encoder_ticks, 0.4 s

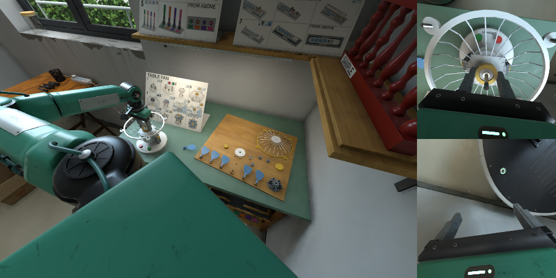R joints -52 10 -5 79 8 -26 44, -81 -305 435, 0 1 -100, 64 77 1, 110. L joints 92 115 -109 104 -95 74 -169, 263 705 915, 0 0 -100, -37 93 0, 45. Torso joints 683. Base. Head 46 49. Camera 104 59 1471, 46 47 -75, 72 -70 0
1458,2167,1994,2943,2135,1750,2546,110,3096,3356,807,3229,966,2887,129,45,683,0,0,2048,2570,2601

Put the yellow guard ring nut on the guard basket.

1459,2167,1994,2943,2136,1751,2546,110,3095,3356,808,3229,967,2888,128,56,683,0,0,2048,2569,2601
